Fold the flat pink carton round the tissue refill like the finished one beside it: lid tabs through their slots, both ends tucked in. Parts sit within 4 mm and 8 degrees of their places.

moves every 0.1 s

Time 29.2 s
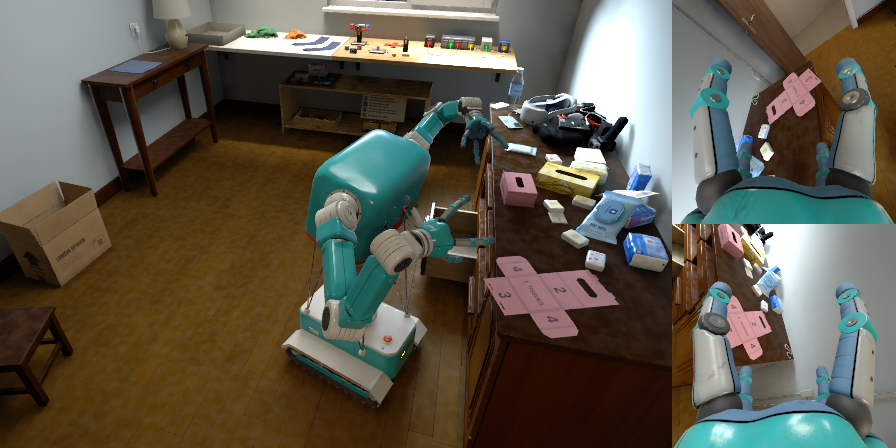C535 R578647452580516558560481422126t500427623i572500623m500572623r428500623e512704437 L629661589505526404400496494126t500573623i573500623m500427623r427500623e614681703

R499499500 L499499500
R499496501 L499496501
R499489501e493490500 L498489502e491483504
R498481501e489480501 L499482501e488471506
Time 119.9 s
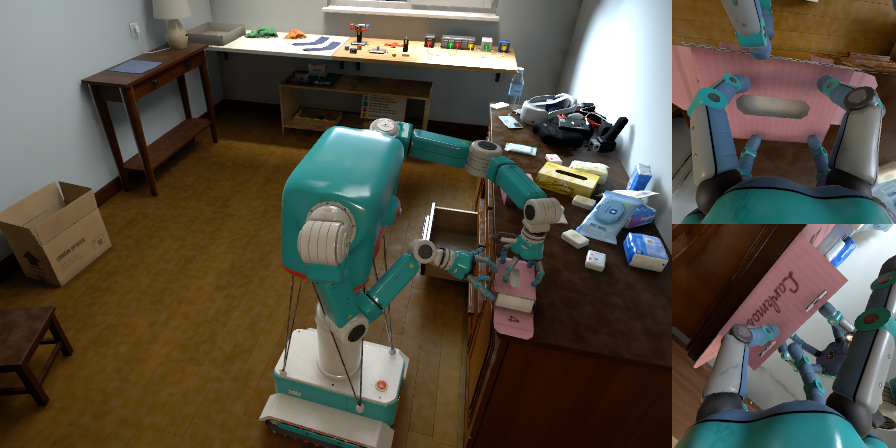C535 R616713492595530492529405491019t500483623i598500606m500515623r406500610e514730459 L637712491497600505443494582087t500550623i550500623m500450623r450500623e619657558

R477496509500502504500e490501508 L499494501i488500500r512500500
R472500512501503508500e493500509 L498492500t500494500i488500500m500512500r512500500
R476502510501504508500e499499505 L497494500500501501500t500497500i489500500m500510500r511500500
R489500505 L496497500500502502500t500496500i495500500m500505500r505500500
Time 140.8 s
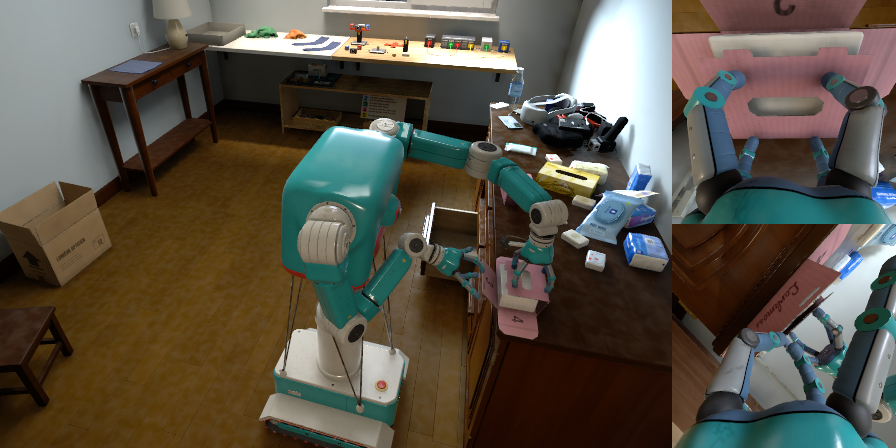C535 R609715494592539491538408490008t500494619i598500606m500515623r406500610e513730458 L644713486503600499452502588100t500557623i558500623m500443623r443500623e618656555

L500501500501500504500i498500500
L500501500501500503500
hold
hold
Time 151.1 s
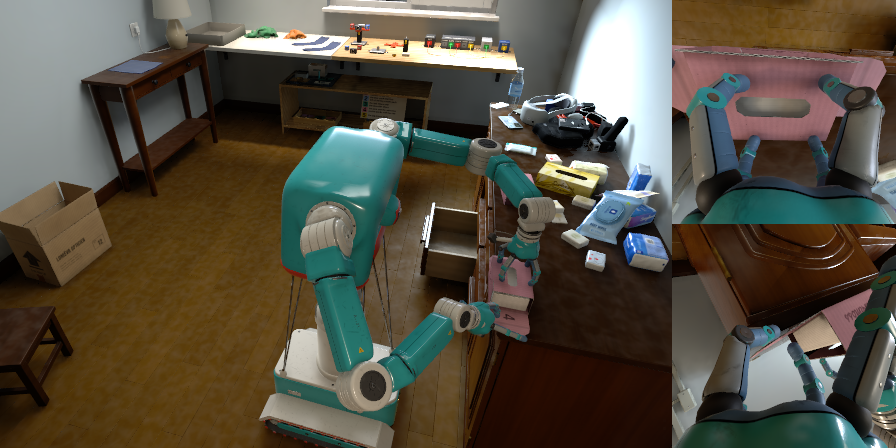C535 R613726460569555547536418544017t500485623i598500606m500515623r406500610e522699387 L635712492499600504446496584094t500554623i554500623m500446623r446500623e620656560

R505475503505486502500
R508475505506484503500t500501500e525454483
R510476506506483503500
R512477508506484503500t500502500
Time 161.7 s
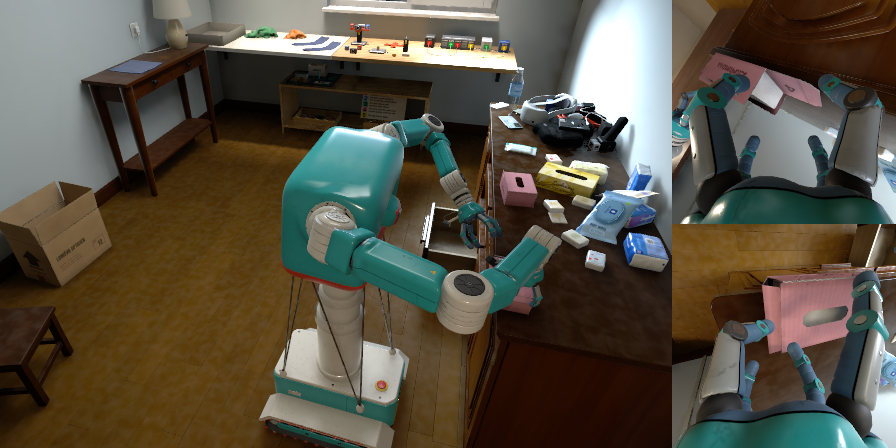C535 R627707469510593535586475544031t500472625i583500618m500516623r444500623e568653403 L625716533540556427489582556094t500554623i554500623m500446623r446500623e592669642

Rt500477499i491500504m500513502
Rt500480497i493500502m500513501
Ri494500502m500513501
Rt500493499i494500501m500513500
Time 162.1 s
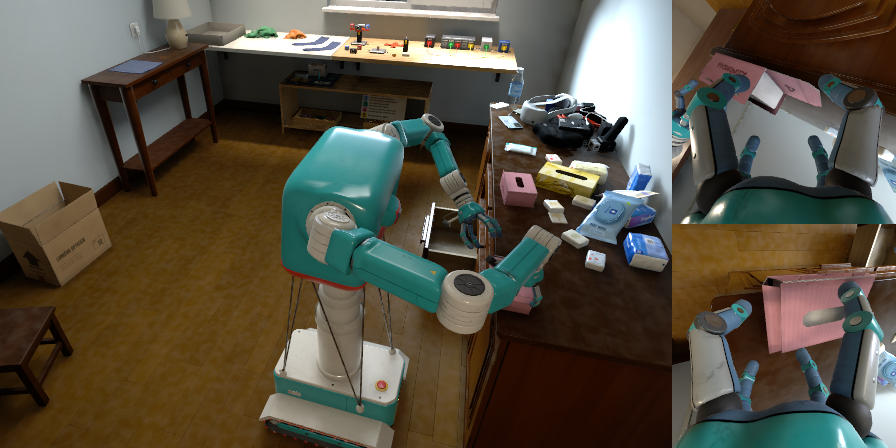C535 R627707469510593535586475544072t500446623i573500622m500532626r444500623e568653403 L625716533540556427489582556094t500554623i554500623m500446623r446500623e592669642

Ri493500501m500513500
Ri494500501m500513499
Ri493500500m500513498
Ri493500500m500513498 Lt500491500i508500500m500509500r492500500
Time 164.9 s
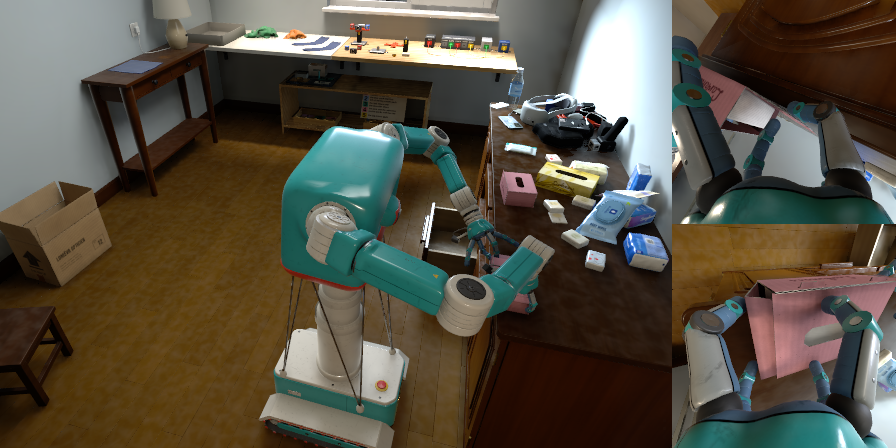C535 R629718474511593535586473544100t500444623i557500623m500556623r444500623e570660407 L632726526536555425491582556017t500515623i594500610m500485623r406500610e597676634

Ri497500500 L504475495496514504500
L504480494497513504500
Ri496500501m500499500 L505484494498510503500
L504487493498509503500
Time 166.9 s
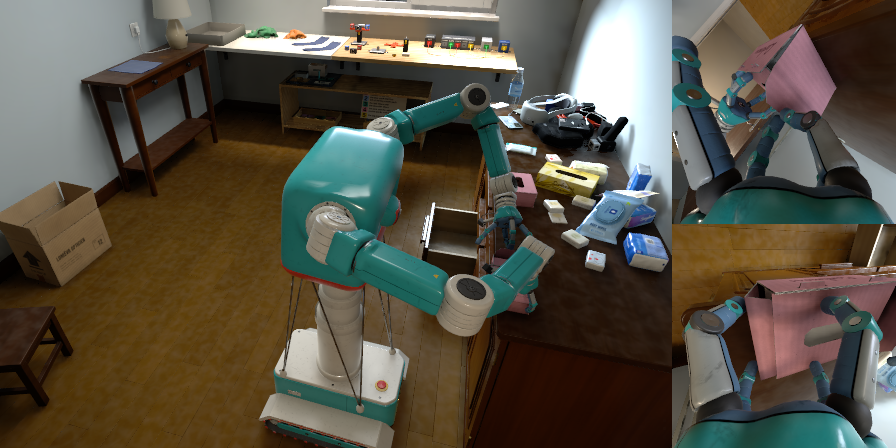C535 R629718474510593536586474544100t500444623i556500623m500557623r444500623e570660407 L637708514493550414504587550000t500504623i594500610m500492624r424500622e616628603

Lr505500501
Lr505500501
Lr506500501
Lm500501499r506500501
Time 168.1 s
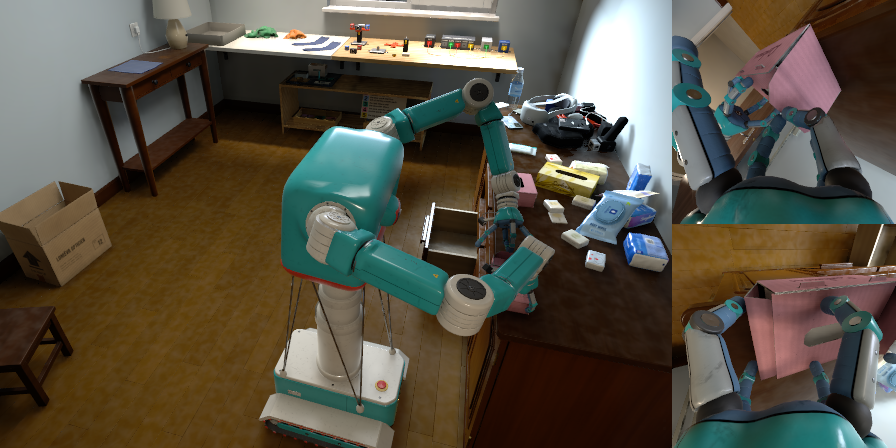C535 R629718474510593536586474544100t500444623i556500623m500557623r444500623e570660407 L635707510494562422505578562000t500506623i594500610m500494622r441500624e616621596

L496497487518500499500e492467454
L496499487518500499500t500498499e489470450
L497501489518500498500t500497498e486475449
L499502496517500498500e487482460
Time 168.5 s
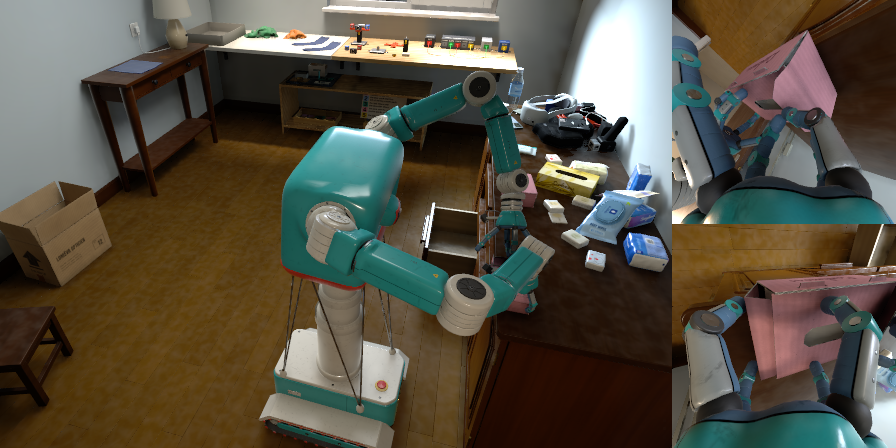C535 R629718474510593536586474544100t500444623i556500623m500557623r444500623e570660407 L634708506496581442507559581000t500505622i594500610m500494622r441500624e612608575

Ri499500500m500499501 L501503505515500499500t500496498e491490477
Rm500498501 L503504511512499499500t500498499e496496490
Rm500498502 L504504512510499499500t500499500e499499496
Rm500497502 L503506511509500500500t500501501m500503499e500501495
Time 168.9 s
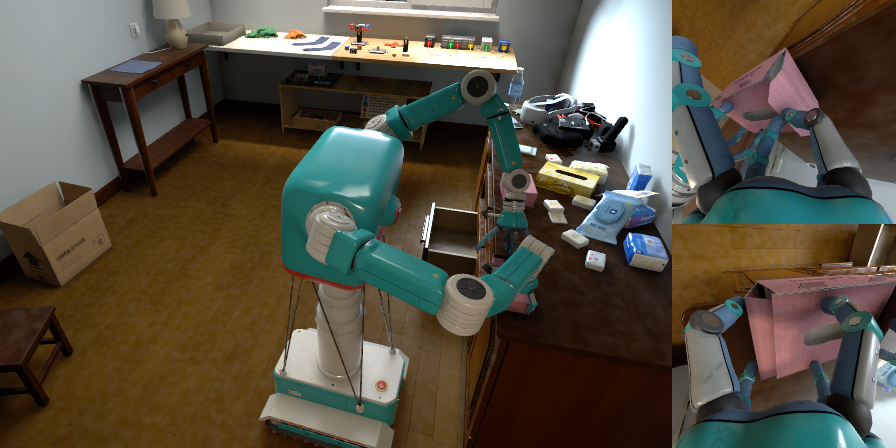C535 R629718474511593535586473544100t500444623i556500623m500557623r444500623e570660407 L636710510497590456507544590000t500505622i594500610m500493623r441500624e609605569

L502508509509499501500t500501500m500505498e501504495
Rm500497501 L502507506504490506500m500503499e504507502
Ri501500500m500496500 L503504503498480511500m500501500e507509508
L503503502495476515500e509511513
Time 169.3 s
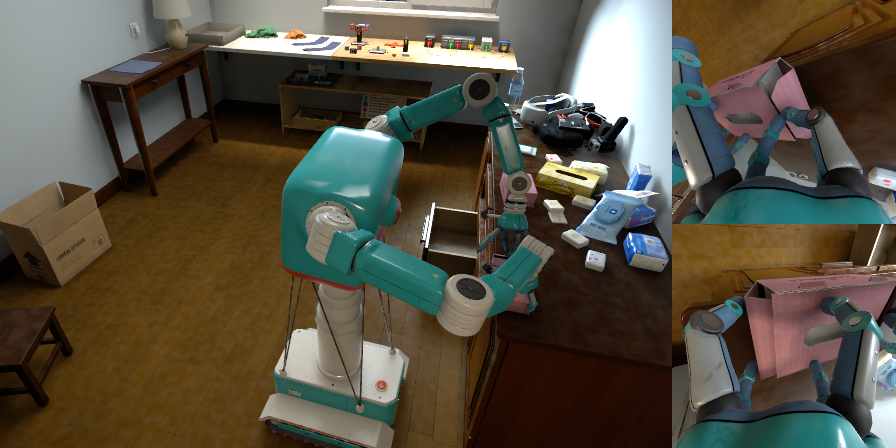C535 R629718474511593535586473544099t500444623i556500623m500556624r444500623e570660407 L637713513495591458485540590000t500506622i594500610m500494623r441500624e610608569

Rm500496499 L502503501493477517500t500498500m500502499
L502503502490480518500t500497500m500503498
Ri499500500 L501504502487483518500e515529539
L501503501485489516500t500498499m500501499
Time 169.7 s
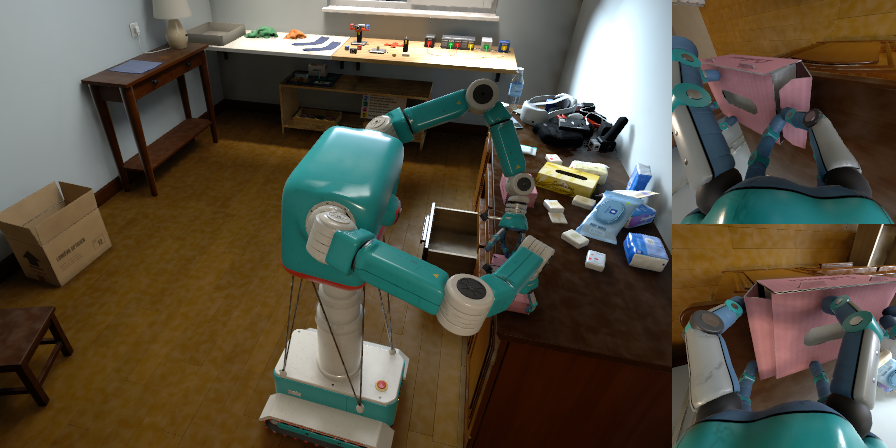C535 R629718474511593535586473544100t500444623i557500623m500556622r444500623e570660407 L637715513485580442450544574000t500504623i594500610m500494623r441500624e616616581

Ri498500501m500496501 L501502501484494513500t500500499
Rm500496502 L500501501489498507500
Ri497500501m500496503 Lt500501500
hold
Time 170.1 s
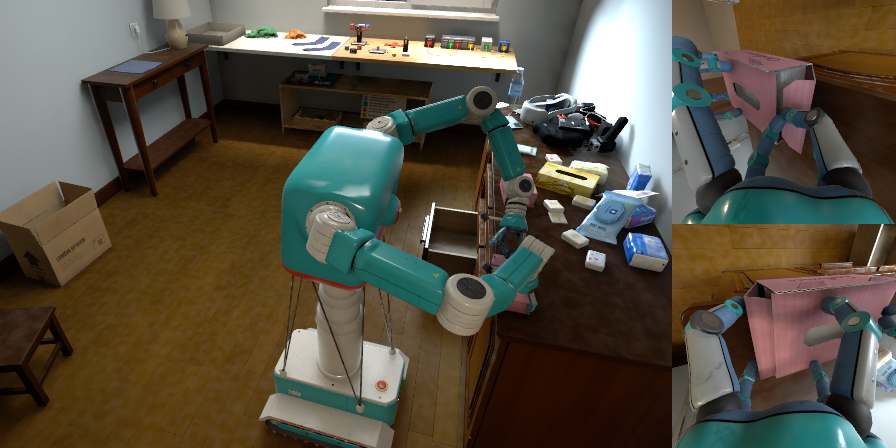C535 R629718474511593536586473544099t500444623i556500624m500556624r444500623e570660407 L638715513480571432443548567000t500505622i594500610m500493623r441500624e619626591

Ri499500499m500500501
Ri500500499m500500499
Rm500500498 L500501500
Ri501500500m500500498 L499503500
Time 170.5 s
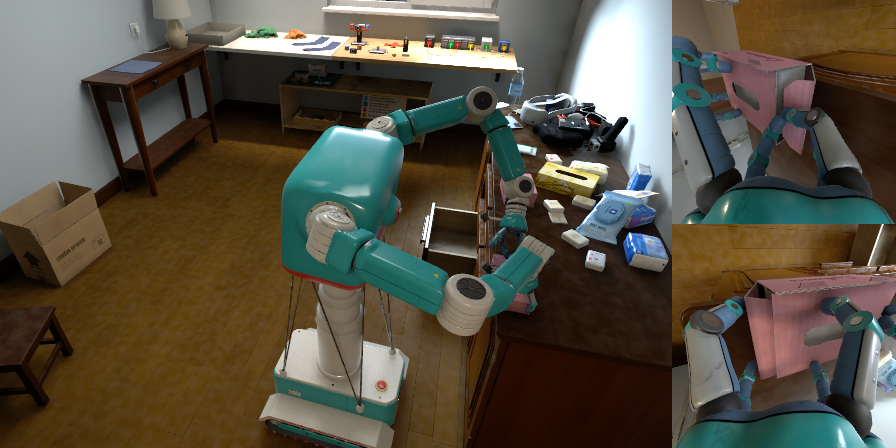C535 R629718474511593535586473544100t500444623i556500623m500557622r444500623e570660407 L638716512480571432443548567000t500505622i594500610m500494623r441500624e619626591

R499502500i502500500 L499502499499503497500
Ri502500501m500499500 L498499497497507494500t500501501
Rm500498501 L498497497496508492500
Ri500500502m500497503 L498497497497507492500
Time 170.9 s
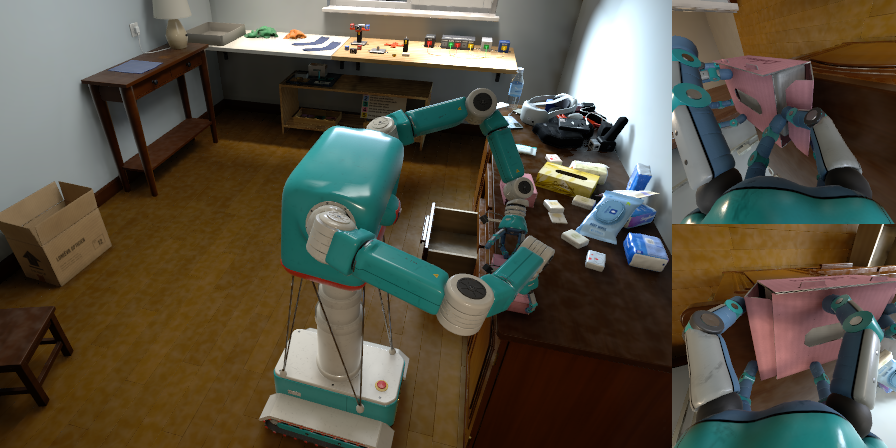C535 R629718474510593535586474544100t500444623i558500623m500557622r444500623e570660407 L637716512480570431454556569000t500506623i594500610m500494622r441500624e619628592

Ri498500502m500495504 L498497497498507493500t500499500
L498496497498507494500t500499499m500501500
Ri498500499m500499500 L498495497498507494500r502500499
Rm500500499 L498496497498507494500m500499502
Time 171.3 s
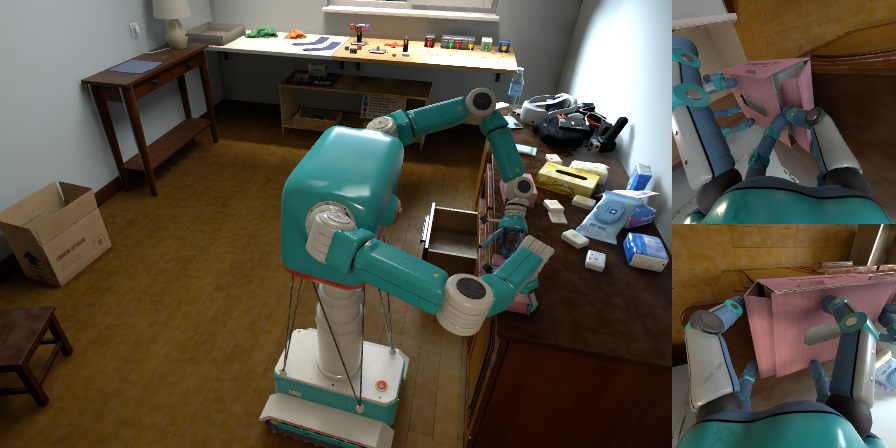C535 R629718474511593535586473544099t500444623i557500624m500556624r444500623e570660407 L637715511480570431467561572000t500506623i594500610m500496622r442500623e619628592

Ri500500498m500500498 L498497497498504496500m500498502r503500499
Ri499500498m500500498 Lm500497502
Ri498500498 Lm500496502
Rm500499500
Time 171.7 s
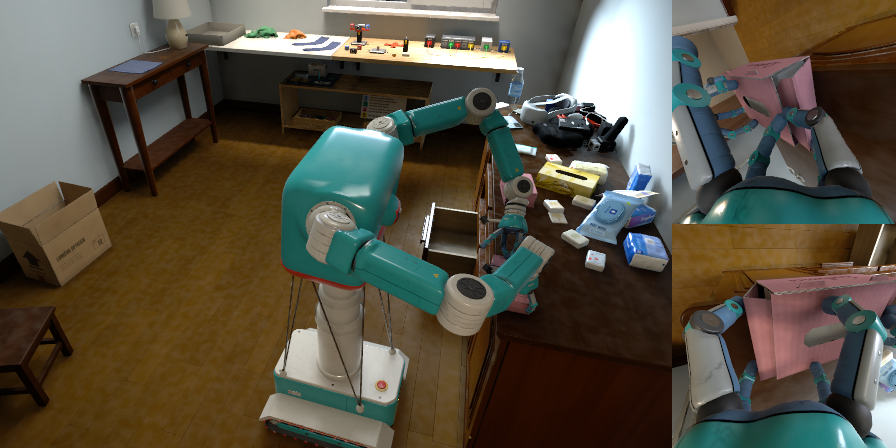C535 R629718474511593535586474544100t500444623i557500621m500557621r444500623e570660407 L636714510480569431470563572000t500506623i594500610m500495622r442500622e619628593

Ri497500500m500498502 L499499499
Ri497500503m500495504 Lm500501499r500500501
Ri497500503m500493504 Lr499500502
Ri499500503m500493504 Lt500501501r501500503
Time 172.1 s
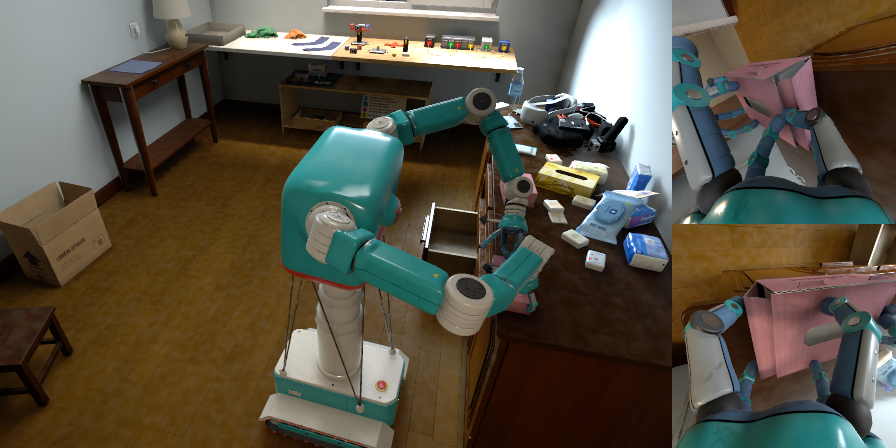C535 R629718474511593535586473544099t500444623i555500624m500556624r444500623e570660407 L636714510480569431470563572000t500505622i594500610m500493623r441500623e619628593

Ri501500502
Ri502500501 Lt500502502
Ri503500499m500495500 L502498507499501498500r503500500
Ri501500498m500499498 L504496517497501495500
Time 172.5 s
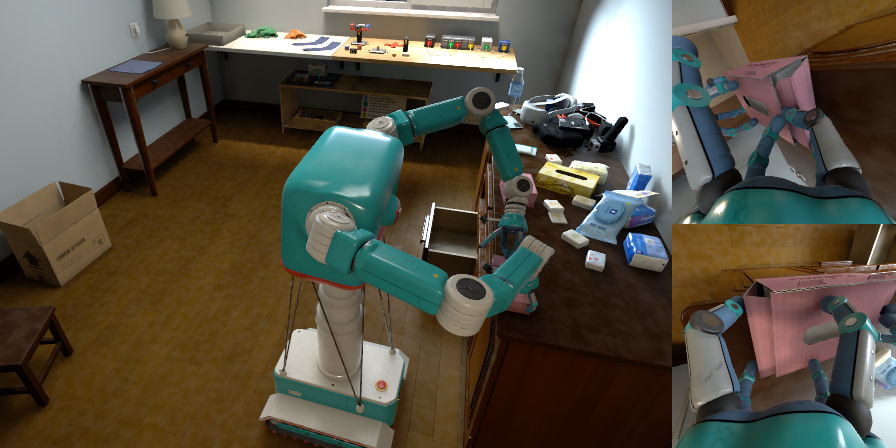C535 R629718474512593536586472544099t500444623i557500624m500555625r444500623e570660407 L637714512481569430472564571000t500506623i594500610m500493623r443500625e619628594

Ri500500499m500503497 L505496521495501493500t500500499r500500498
Ri499500499m500504496 L505498518495502492500r499500497
L504503511494504489500r498500499
Ri498500500m500502498 L503508505492505486500
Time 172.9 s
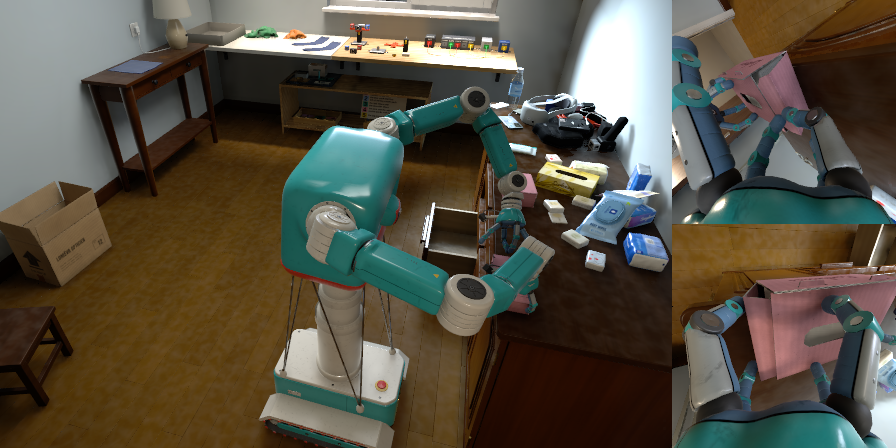C535 R629718474510593535586474544102t500444623i558500623m500558621r444500623e570660407 L639715518488565425485574566000t500506622i594500610m500494623r442500623e617631604

Ri497500500m500500501 L503512502491505484500
Ri495500501m500496504 L503513500491505484500
Ri495500501m500493504 L501509500493504488500
Ri494500501m500493504
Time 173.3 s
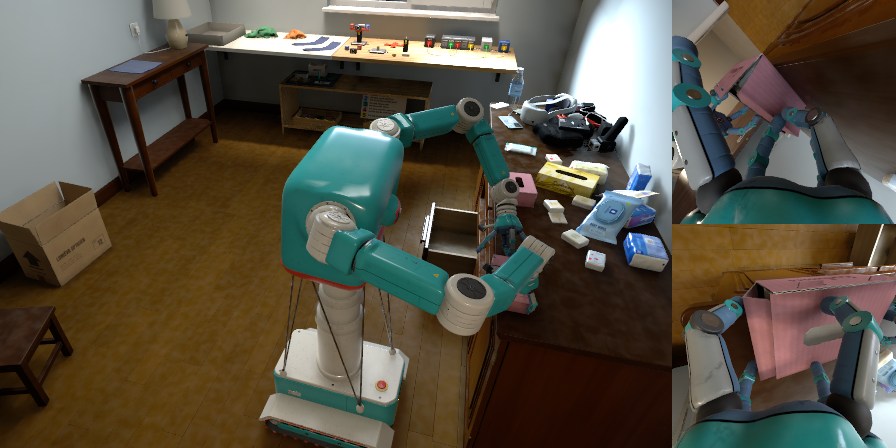C535 R629718474510593535586474544102t500444623i556500623m500558623r444500623e570660407 L640719518495557418504582557000t500506622i594500610m500494623r442500623e616644612

Ri495500501m500492504
hold
L500499500
R498500500i504500499m500501497 L500499498
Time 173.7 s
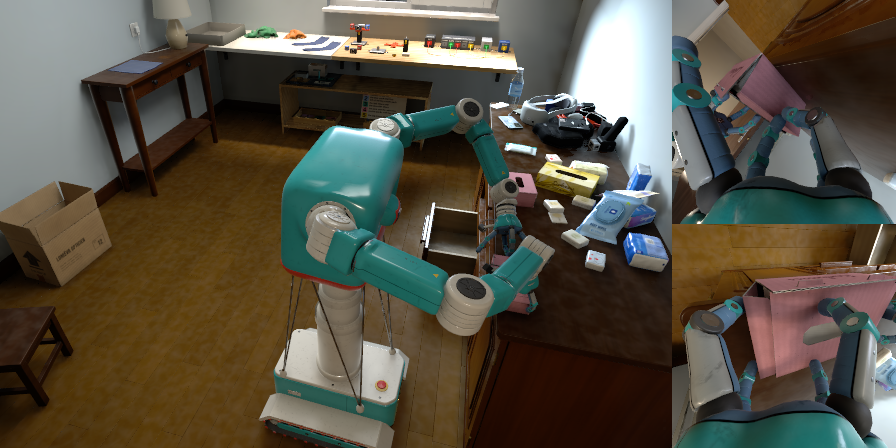C535 R629718474511593536586473544101t500444623i553500624m500557625r444500623e570660407 L640719518495557418504582557000t500506622i594500610m500494623r442500623e616644612

R498496500498499502500i506500499m500507496 L499498496
R498492500i508500498m500507495 L498498495
R499489501498499501500i502500500m500501498 L497497495
R500490502i499500500m500496500 L497497494
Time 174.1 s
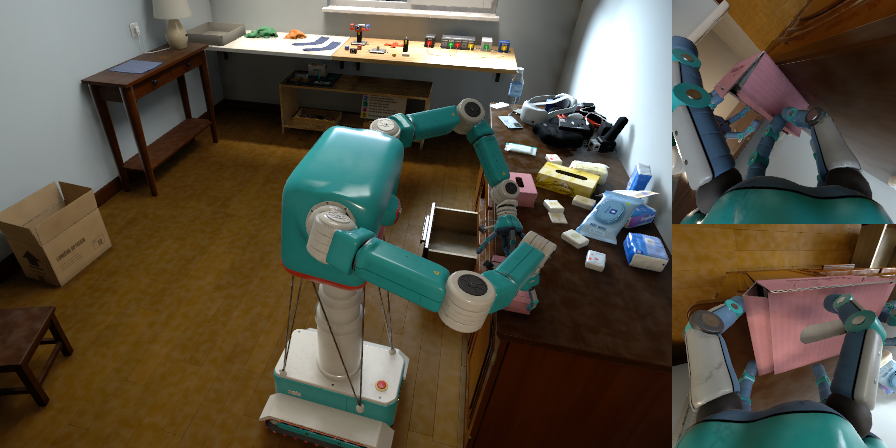C535 R629715474509594533586476545105t500444623i559500622m500561621r443500623e571658408 L640719516495557418504582557000t500506622i594500610m500494622r442500623e616644611

R501493505i497500501m500494502 L497497494
R501495507 L497497493
R501496508t500502500r502500501 L497497492
R501496507 L497497493500501500500m500499501
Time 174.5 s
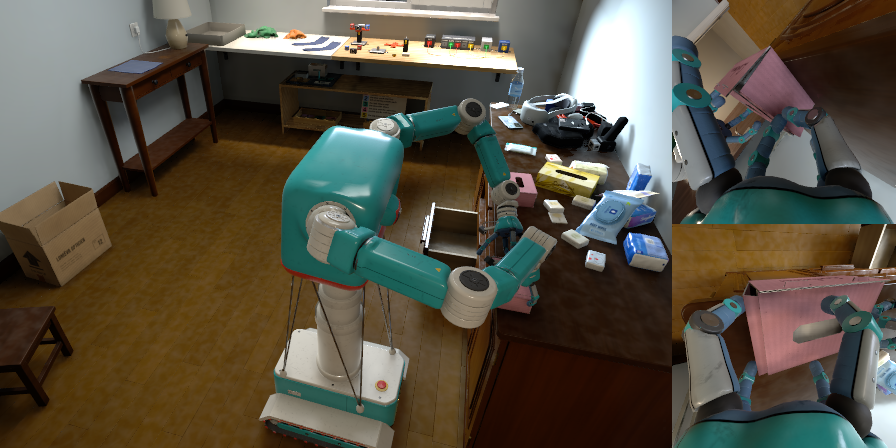C535 R630714477509594533586476546100t500443623i557500623m500557623r443500623e572657410 L639718513495557418504582557000t500506623i594500610m500495622r442500623e617643609

R501497506t500503499r504500501 L497498494
R501497506t500504499 L497498495m500498502
R500498506t500505500r505500501 L497498495
R500498506r505500500 L498498495
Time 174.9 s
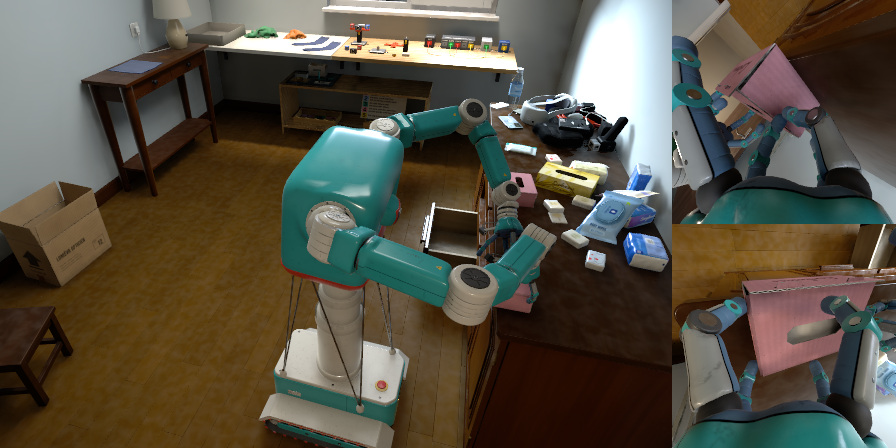C535 R630713478509594533586476546099t500445622i557500623m500556623r444500624e573657411 L639717511494557418504582557000t500506623i594500610m500495622r442500623e618643608

R501497505 L498498495m500497501
R501497504 L498498496
Lm500496501
Lm500495501
Lm500494502
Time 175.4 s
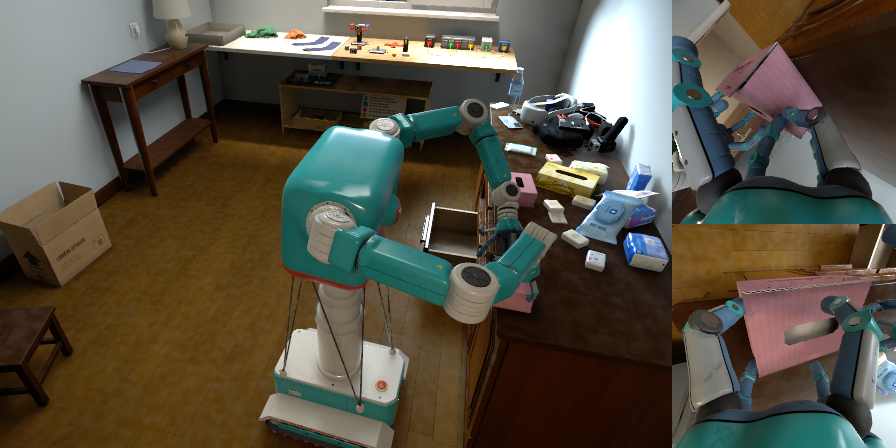C535 R631713479509594533586476546098t500445623i557500623m500556623r445500623e574657412 L638717510494557418504582557000t500506623i594500610m500495621r442500623e618643607

Lm500494503
R500499501 L500499499m500494504
R502499501 L502499498m500494504
R505500500 L504498497m500495504
R507500499 L507498496
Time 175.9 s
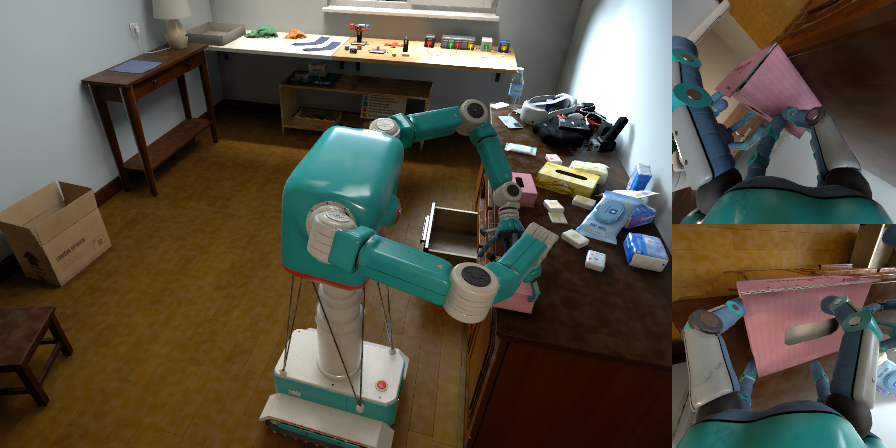C535 R632713479509594533586476546098t500445623i557500623m500556623r445500623e574657413 L640717510494557418504582557000t500506622i594500610m500495622r442500623e618643606

R508500499 L508499496m500495503
R508500499 L508499496m500495502
R507501500 L507499497m500495501
R505502500 L505499498m500496500
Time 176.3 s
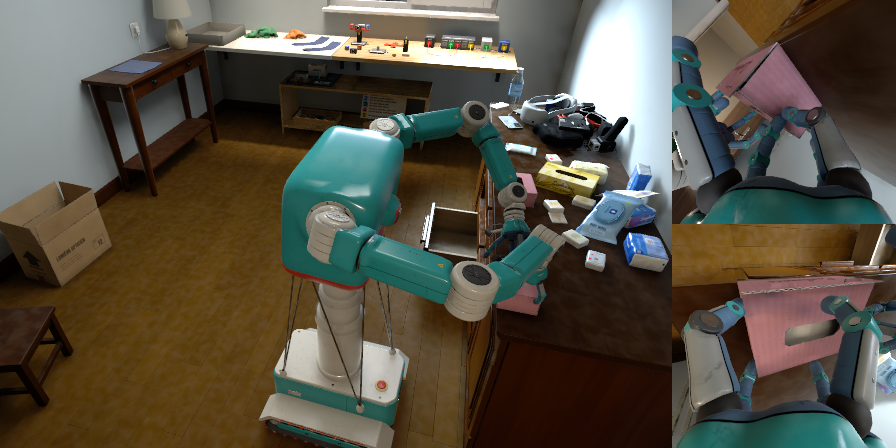C535 R636714478509594533586476546098t500446623i557500623m500556623r445500623e575658415 L644717509494557418504582557000t500506623i594500610m500495623r442500623e619644604

R502501499 L503499500
R500499496 L501499503
R498497493t500496501r497500500 L501498505m500497501
R497497491t500494501e498495493 L501497506m500500501
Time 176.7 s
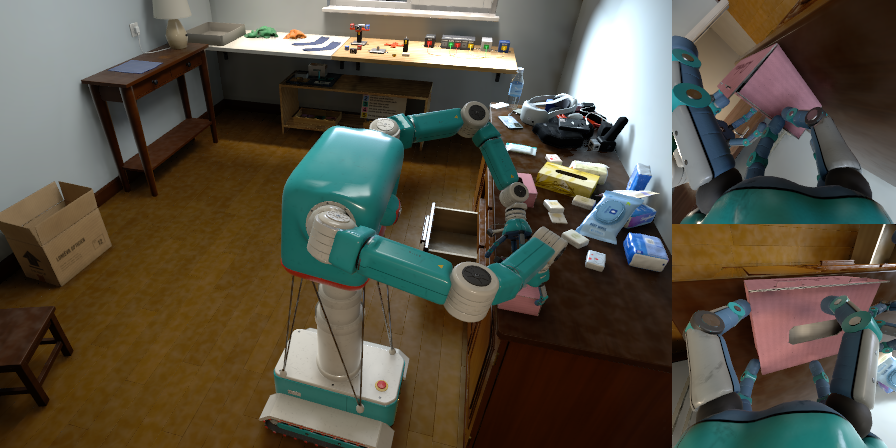C535 R636715476509594533586476546097t500447623i557500623m500556623r447500623e574658414 L645717510494557418504582557000t500506622i594500610m500492622r442500623e619644605

R497498494t500496500r497500500e498495494 L500497504m500503500
R498498497t500500499e500498498 Lm500506499
Rt500501500e500501500 L500498501m500507498
Rt500501500 Lm500504499
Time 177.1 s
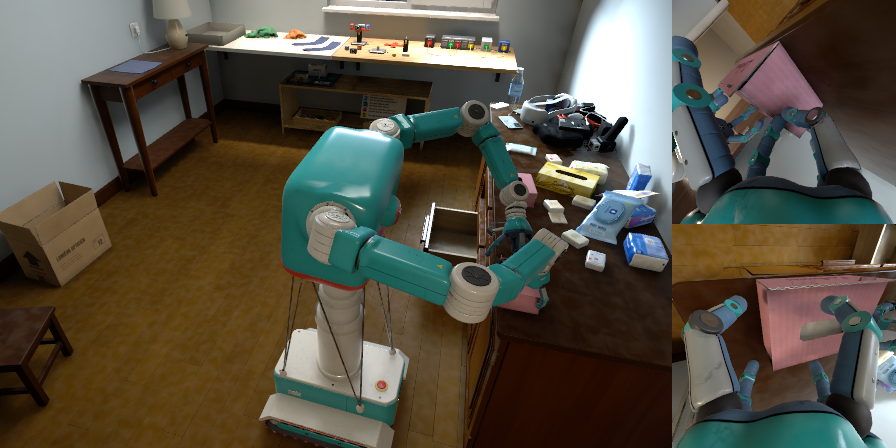C535 R636714474509594533586476545100t500443623i557500623m500556623r444500623e574657413 L645717511494557418504582557000t500506622i594500610m500495623r442500623e619643605

Lm500501499
Lm500499499
R500491501497494500500 L500499503
R500482503494486500500 L501498508
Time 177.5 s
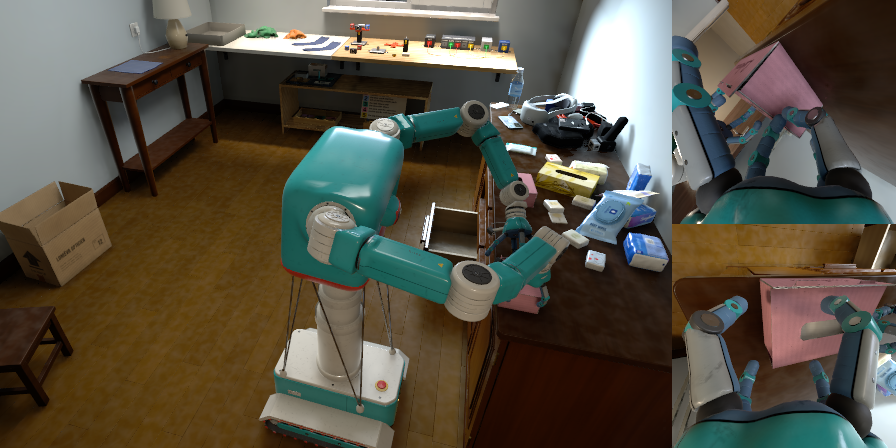C535 R636712475507595531583477551100t500444623i557500623m500556623r444500623e574656414 L645717512494557418504582557000t500506622i594500610m500494622r442500623e618644606

R501481504491482499500 L500492515
R500489504490480499500 L496484520
R500495503490479500500 L491475523
R500498504490479500500 L487469524
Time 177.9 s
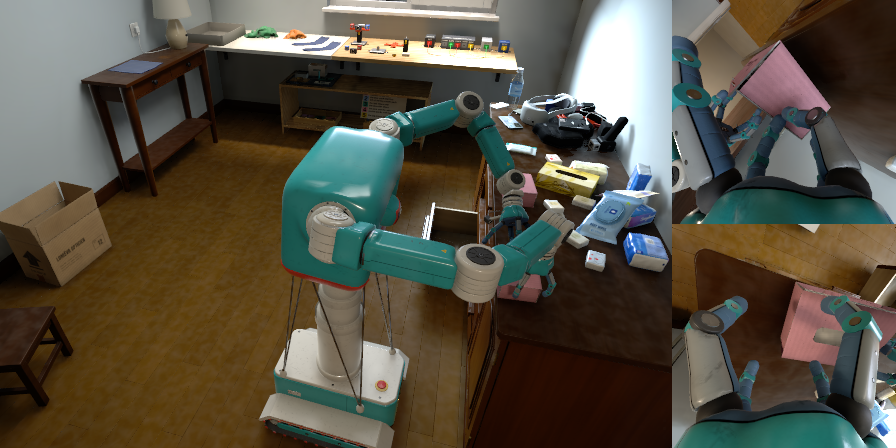C535 R636709476500598518563486576100t500444623i557500623m500556623r444500623e578652421 L643710521494557418504582557000t500506622i594500610m500494622r442500623e615638613

R500499504489479499500 L484466524
R500499504489479499500 L482465524
R500499503490479499500 L481464524
R500500504490479499500 L481465524
